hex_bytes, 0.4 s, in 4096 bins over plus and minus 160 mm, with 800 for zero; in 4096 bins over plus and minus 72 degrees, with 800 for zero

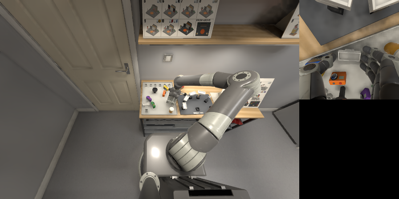R 231 860 571, -4 100 5, -42 3 -91, 75, tips 0 -50 176, 30 48 178, 0 48 178, -30 48 178. Base. Camera 896, 0 84 55, 100 0 0

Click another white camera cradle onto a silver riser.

80080880C80080080091E8008408008007B98008007C27FF8007BB800800800800
